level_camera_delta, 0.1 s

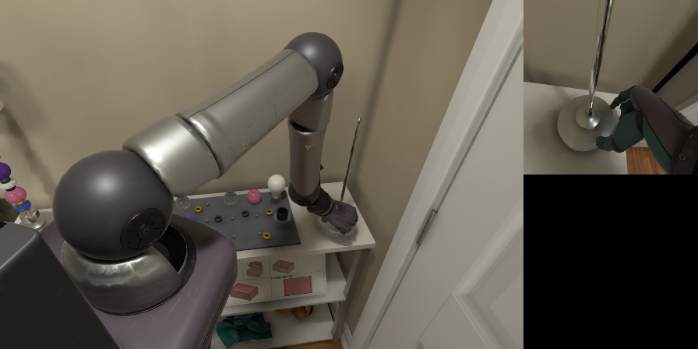R 232 709 635, 7 93 35, 98 0 -20, 41, tips 16 7 124, 15 82 125, 6 45 64, -10 43 57, -22 41 52. Base. Camera 765, 0 64 77, 100 0 0

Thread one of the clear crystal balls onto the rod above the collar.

R452480486502484501505t499498500i500506500m500498507r500498507l500499504 B500500500
